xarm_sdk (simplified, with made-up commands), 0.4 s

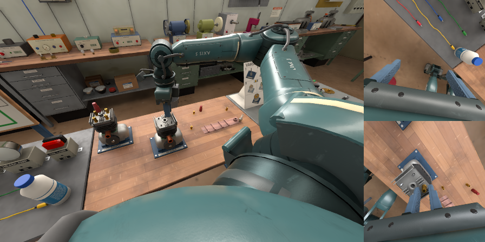R 410 -250 179, -1 0 -100, 71 -70 0, 20. L 391 391 259, -1 0 -100, 21 -98 0, 110. Base. Head -40 45. Camera 92 -52 497, 54 -46 -71, -64 -77 0
right.set_servo_cartesian([410.4, -249.6, 179.3, -179.9, 0.3, 45.4])
right.set_gripper_position(155)
left.set_servo_cartesian([390.6, 391.0, 258.9, -180.0, 0.4, 12.0])
left.set_gripper_position(850)
base.move(0.0, 0.0, 0.0)
head.move(-40.1, 45.0)

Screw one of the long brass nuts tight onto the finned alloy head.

right.set_servo_cartesian([410.5, -249.7, 179.2, -179.9, 0.3, 45.5])
right.set_gripper_position(59)
left.set_servo_cartesian([390.6, 390.9, 258.9, -180.0, 0.4, 12.0])
